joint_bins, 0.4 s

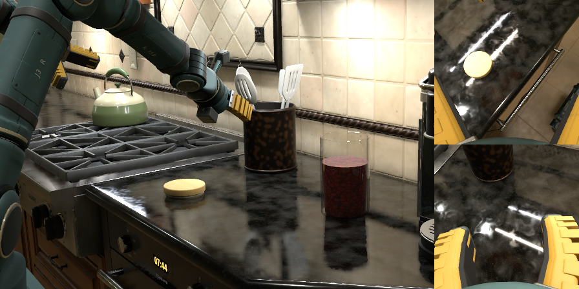R joints -52 46 -33 92 77 7 103, 664 140 207, 70 41 -58, 52 -85 3, 58. L joints 34 -13 1 117 38 62 65, 410 329 306, 54 -54 -64, -81 -54 -23, 87. Torso joints 103. Camera -63 -1004 439, 51 83 -22, 85 -53 -5

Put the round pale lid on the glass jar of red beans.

78 179 70 115 103 169 218 167 128 128 128 128 128 127 128 254 128
